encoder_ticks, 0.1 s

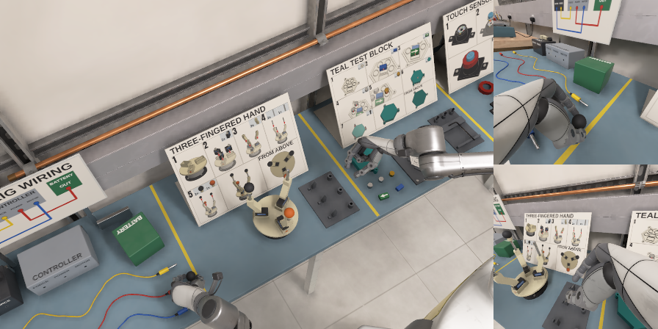R joints 17 58 -42 125 32 -41 80, 556 -181 196, 1 64 -77, 100 -1 0, 10, tips 15 32 134, 16 69 136, 7 47 80, -11 43 71. L joints 7 43 -37 90 -13 -42 129, 633 375 32, 51 -39 -77, -61 -79 0, 15, tips 15 -28 134, 16 -70 135, 7 -47 78, -11 -44 69. Torso joints 874. Camera 131 446 1407, 44 -27 -85, -59 -81 -5
2237,2709,1569,3469,2415,1587,2954,10,15,32,134,16,69,136,7,47,80,-11,43,71,2131,2542,1621,3077,1899,1573,3510,15,15,-28,134,16,-70,135,7,-47,78,-11,-44,69,874

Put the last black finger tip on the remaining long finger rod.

2236,2710,1569,3471,2415,1586,2955,10,15,32,134,16,69,136,7,47,80,-11,43,71,2126,2581,1608,3136,1922,1553,3510,0,15,-32,133,16,-68,135,7,-47,77,-11,-44,68,874
